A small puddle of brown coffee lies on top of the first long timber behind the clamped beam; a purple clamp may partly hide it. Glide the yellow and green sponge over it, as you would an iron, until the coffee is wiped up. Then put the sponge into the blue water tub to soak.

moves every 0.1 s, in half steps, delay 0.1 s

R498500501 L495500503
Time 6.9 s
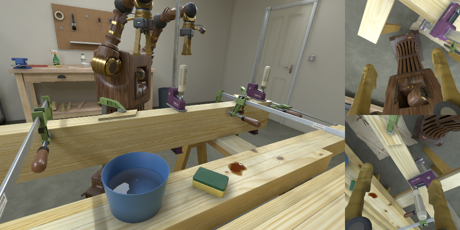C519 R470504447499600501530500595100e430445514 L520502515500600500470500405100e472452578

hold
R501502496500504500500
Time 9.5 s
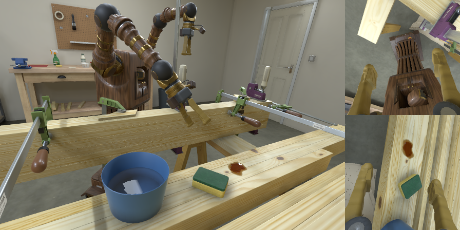C519 R527557392563575481527456414100e434471437 L520502515500600500470500405100e472452578

R491516409543578451500e498582448
R482512413538572453500
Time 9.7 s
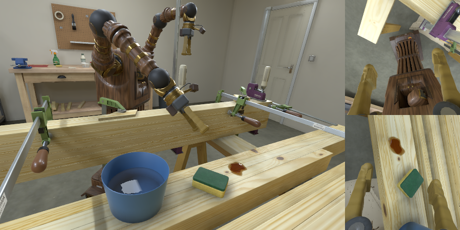C519 R528559384569568475500466406100e431477432 L520502515500600500470500405100e472452578

R476508420533562458500
R474508430527554463500
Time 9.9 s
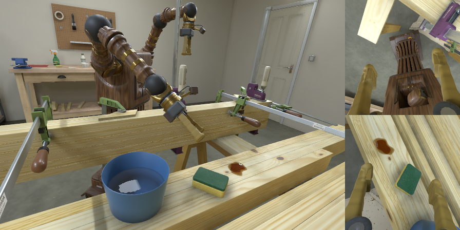C519 R526560375572561466472481406100e427484426 L520502515500600500470500405100e472452578

R473504442524544469500e509552478
R476504455518534476500e516542485
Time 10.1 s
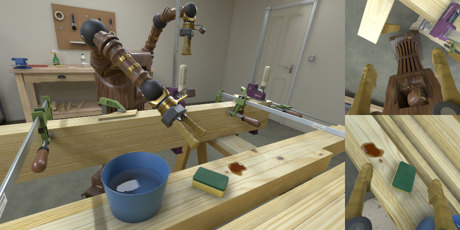C519 R525561371572558462461488409100e426486425 L520502515500600500470500405100e472452578

R481500469513524480500e520532492
R486496480
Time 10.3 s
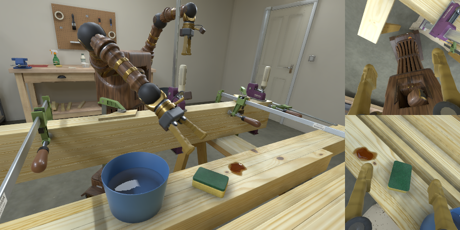C519 R523562367572554458451498413100e424490422 L520502515500600500470500405100e472452578

R490496491
hold
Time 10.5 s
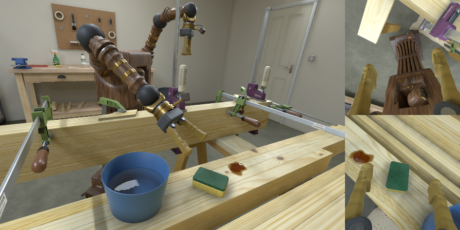C519 R523562366573553457449500414100e423490422 L520502515500600501470500405100e472452578

hold
hold
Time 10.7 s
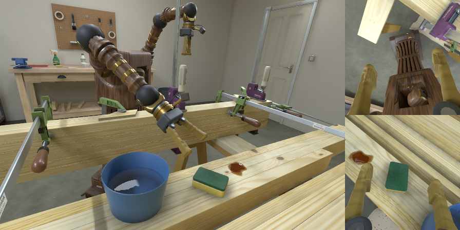C519 R522562365573553456448500414100e423490422 L520502515500600500470500405100e472452578

hold
hold
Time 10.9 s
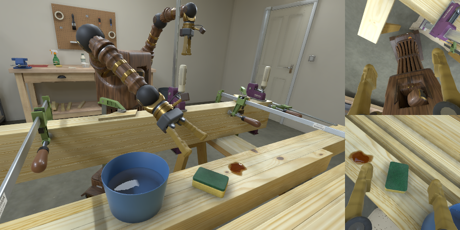C519 R522562365573553456448500414100e423490422 L520502515500600500470500405100e472452578

R491494502
hold
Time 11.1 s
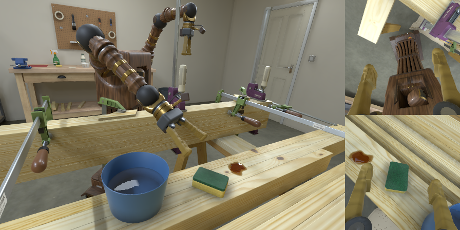C519 R522562365573553456448500414100e423490422 L520502515500600501470500405100e472452578

R491492502
hold
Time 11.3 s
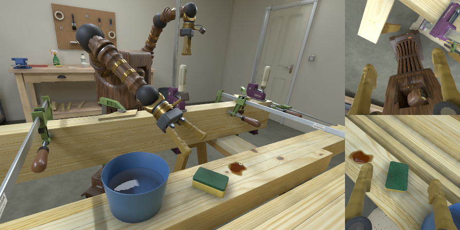C519 R522562366573553456448500414100e423490422 L520502515500600501470500405100e472452578

hold
hold
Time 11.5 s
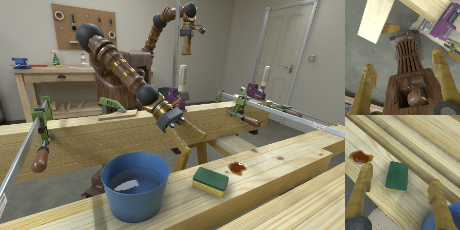C519 R522561366573553456448500414100e423490422 L520502515500600501470500405100e472452578

R496498501500500500489
R501506496
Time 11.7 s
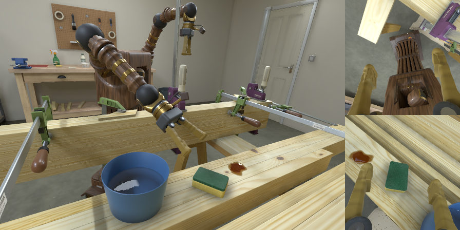C519 R522561366573553456448500414094e423490422 L520502515500600501470500405100e472452578

R510518492
R520532486
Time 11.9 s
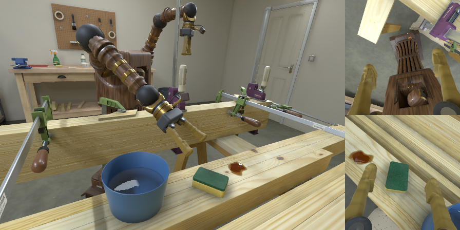C519 R523562365573553456449500414089e423490422 L520502515500600500470500405100e472452578

R528544484
R533556481
